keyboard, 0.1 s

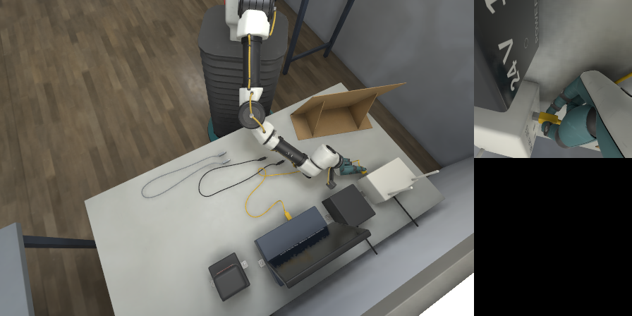R 514 842 300, 100 4 -4, -3 100 9, 1, tips 14 35 124, 16 58 126, 7 45 63, -10 43 56, -22 42 51. Base. Camera 1682, 1 92 39, 100 -1 0

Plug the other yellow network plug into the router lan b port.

> x1 thumb 1 1 -1 index 1 -2 -1 middle 0 0 -1
